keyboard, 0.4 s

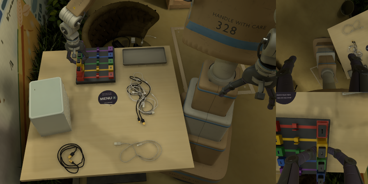R -296 1025 905, 0 100 0, -100 0 -7, 20, tips 0 -19 145, 0 18 146. L 342 667 440, 0 100 0, -95 0 30, 126, tips 0 75 146, 0 -74 147. Base. Camera 1124, 1 82 57, 100 -1 0

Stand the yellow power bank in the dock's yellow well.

R> d1 f10 x15
